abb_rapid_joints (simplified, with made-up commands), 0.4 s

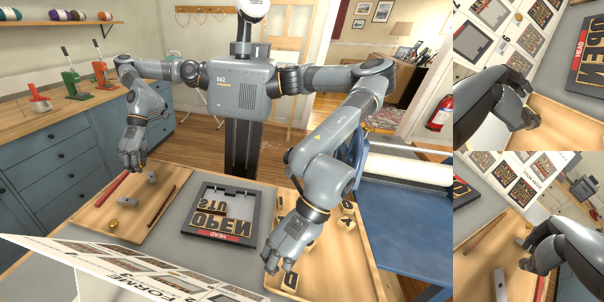R joints 37 92 -47 139 50 -59 66, 505 -232 112, -1 0 -100, 100 9 -1, 18, tips 17 29 124, 25 64 124, 6 64 124, -13 40 67. L joints 93 70 -105 92 105 -40 0, 652 256 79, -13 10 -99, -81 56 16, 47, tips 17 -15 123, 26 -78 124, 6 -79 125, -13 -40 66. Torso joints 649. Base. Camera 945 201 538, -80 -23 -55, -29 96 2
T_ROB_R: MoveAbsJ [36.7,92.5,-47.1,139.2,50.4,-59.0,65.7], v10, fine, tool0;
T_ROB_R: g_MoveTo 17.8;
T_ROB_R: Set_thumb [17.0,29.4,123.9];
T_ROB_R: Set_index [25.0,63.6,124.1];
T_ROB_R: Set_middle [5.6,63.8,124.0];
T_ROB_R: Set_ring [-13.1,40.3,66.6];
T_ROB_L: MoveAbsJ [93.3,69.8,-104.6,92.2,105.4,-39.9,0.3], v10, fine, tool0;
T_ROB_L: g_MoveTo 46.6;
T_ROB_L: Set_thumb [16.8,-15.1,123.3];
T_ROB_L: Set_index [26.4,-77.8,124.2];
T_ROB_L: Set_middle [5.6,-78.6,124.6];
T_ROB_L: Set_ring [-13.1,-40.1,66.5];
Set_torso [648.7];
Set_base [0.0,0.0,0.0];

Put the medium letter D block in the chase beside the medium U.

T_ROB_R: MoveAbsJ [36.8,92.4,-47.1,139.2,50.4,-59.1,65.7], v10, fine, tool0;
T_ROB_R: g_MoveTo 17.6;
T_ROB_R: Set_thumb [17.0,29.8,124.3];
T_ROB_R: Set_index [24.9,63.8,124.1];
T_ROB_R: Set_middle [5.6,64.0,124.1];
T_ROB_R: Set_ring [-13.1,39.6,66.6];
T_ROB_L: MoveAbsJ [92.6,73.0,-113.8,97.4,72.2,-26.9,47.8], v150, fine, tool0;
T_ROB_L: g_MoveTo 46.8;
T_ROB_L: Set_thumb [16.9,-15.2,123.3];
T_ROB_L: Set_index [26.1,-77.6,124.2];
T_ROB_L: Set_ring [-13.3,-40.2,66.0];
